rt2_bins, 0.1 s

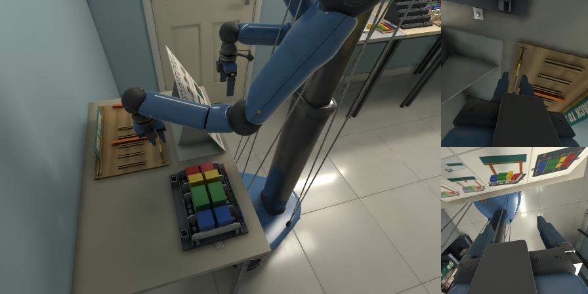R 150 -222 153, 0 0 -100, 0 -100 0, 94. L 463 -25 100, -15 -17 -97, 99 0 -16, 27. Base. Camera 415 612 762, -19 -63 -76, -97 26 3

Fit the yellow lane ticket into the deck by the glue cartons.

0 128 128 128 128 128 128 1 130 126 122 128 128 128 182 128 128 128
